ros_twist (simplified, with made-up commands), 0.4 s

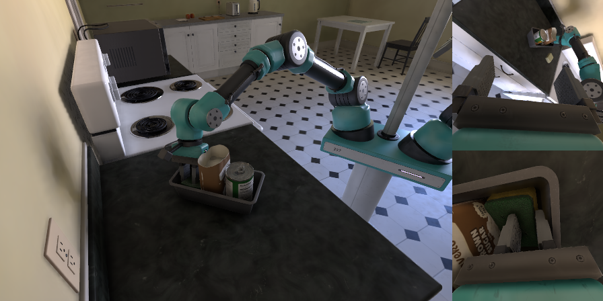R 806 -437 48, 30 18 -94, 30 -95 -8, 26. L 428 65 356, 79 -40 -46, -10 -83 55, 94. Camera 1156 -27 526, -64 -50 -59, -60 80 -3

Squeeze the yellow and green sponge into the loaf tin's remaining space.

right_twist: {linear: {x: 0.002, y: -0.004, z: 0.074}, angular: {x: 0.06, y: 0.07, z: -0.01}}
right_gripper: {position: 0.027}
left_twist: {linear: {x: 0.000, y: 0.000, z: 0.000}, angular: {x: 0.00, y: 0.00, z: 0.00}}
left_gripper: {position: 0.094}
